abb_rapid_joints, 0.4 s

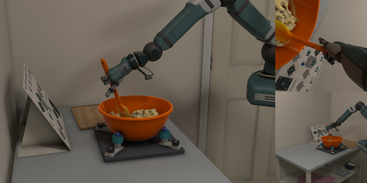R joints -35 40 92 -18 -76, 678 402 239, 88 -9 -47, 7 100 -7, 0, tips 65 96 80, 23 46 56, 5 45 54. Torso joints 712. Base. Camera 28 1611 606, 36 -89 -28, -93 -38 0
MoveAbsJ [-35.3,40.2,92.4,-18.1,-75.8], vmax, fine, tool0;
g_MoveTo 0.0;
Set_thumb [65.2,95.5,79.8];
Set_index [22.6,46.4,55.8];
Set_middle [5.3,45.3,54.4];
Set_torso [712.4];
Set_base [0.0,0.0,0.0];

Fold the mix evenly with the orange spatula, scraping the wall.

MoveAbsJ [-41.2,35.7,107.8,-38.7,-77.0], vmax, fine, tool0;
Set_thumb [63.7,95.6,79.4];
Set_index [23.0,48.9,55.0];
Set_middle [5.3,47.4,52.2];
Set_base [-0.1,0.0,0.0];
